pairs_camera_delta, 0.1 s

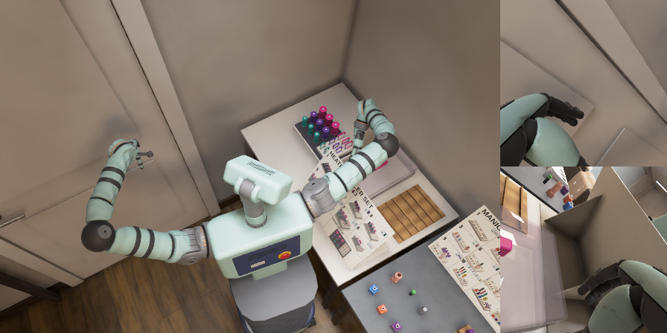R 456 -63 1688, -10 57 82, -29 77 -57, 48, tips 12 9 104, 18 70 106, 3 69 105. L -419 -40 1448, 8 49 87, 31 81 -49, 81, tips 13 10 103, 18 -89 104, 3 -90 105. Base. Camera 1617, -8 -49 -87

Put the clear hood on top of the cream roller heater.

R: position x=+35 y=+9 z=-10 rotation rx=-3.7 ry=-4.7 rz=-12.8 grip=-5 thumb thumb_x=+0 thumb_y=+2 thumb_z=+0 index index_x=+0 index_y=-3 index_z=+0 middle middle_x=+0 middle_y=-1 middle_z=+0 | L: position x=+0 y=+0 z=+0 rotation rx=+0.0 ry=+0.1 rz=+0.0 | base forward=+0 left=+0 turn_left=+0.0
